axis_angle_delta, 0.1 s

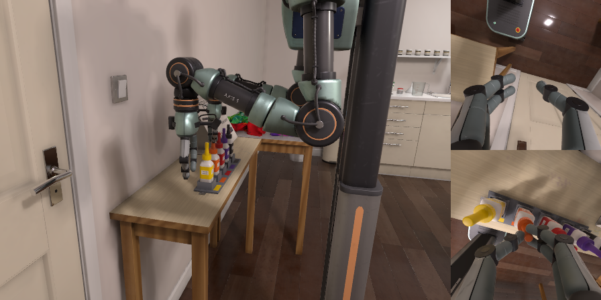R 399 -245 183, 5 -9 -99, 38 -92 10, 0, tips 0 -9 144, 12 8 146, -12 8 147. L 328 254 234, 0 0 -100, -22 98 0, 34, tips 0 26 145, 12 -25 146, -12 -25 146. Base. Camera 61 981 513, 22 -93 -28, -97 -23 2

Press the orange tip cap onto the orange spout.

right position: -0.1 0.0 -0.6; rotation: 0.28 0.96 -0.03 0.4; gripper: 0.0; thumb: 0.0 0.9 -0.4; index: 0.0 -0.7 -0.3; middle: 0.0 -0.9 -0.4
left position: 0.1 0.0 0.0; rotation: 0.75 0.66 0.02 0.1; gripper: 3.4; thumb: 0.0 0.1 0.0; index: 0.0 0.0 0.0; middle: 0.0 0.0 0.0
base: 0.0 0.0 0.0
